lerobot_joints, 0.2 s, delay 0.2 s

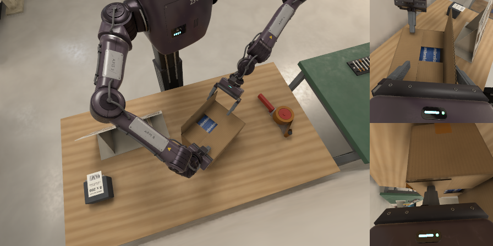R joints 83 37 -116 68 -40 47 28, 531 -130 220, -18 69 -70, -96 -27 -1, 0. L joints 74 58 -104 125 -27 -9 67, 393 21 280, 20 -68 -71, -96 -27 -1, 109. Torso joints 919. Base. Camera 673 -318 1069, -34 18 -92, 52 85 -3
{"right_j1.pos": 83.1, "right_j2.pos": 37.0, "right_j3.pos": -116.2, "right_j4.pos": 68.2, "right_j5.pos": -39.6, "right_j6.pos": 47.3, "right_j7.pos": 28.0, "right_grip.pos": 0, "left_j1.pos": 74.3, "left_j2.pos": 58.1, "left_j3.pos": -103.6, "left_j4.pos": 124.8, "left_j5.pos": -26.8, "left_j6.pos": -8.9, "left_j7.pos": 67.2, "left_grip.pos": 100, "t1.pos": 918.6, "forward.pos": 0.0, "left.pos": 0.0, "turn_left.pos": 0.0}

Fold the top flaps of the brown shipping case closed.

{"right_j1.pos": 82.6, "right_j2.pos": 36.2, "right_j3.pos": -116.5, "right_j4.pos": 67.4, "right_j5.pos": -39.5, "right_j6.pos": 47.4, "right_j7.pos": 28.0, "right_grip.pos": 0, "left_j1.pos": 72.4, "left_j2.pos": 55.0, "left_j3.pos": -103.5, "left_j4.pos": 114.9, "left_j5.pos": -25.3, "left_j6.pos": -3.2, "left_j7.pos": 63.4, "left_grip.pos": 100, "t1.pos": 918.0, "forward.pos": 0.0, "left.pos": 0.0, "turn_left.pos": 0.0}
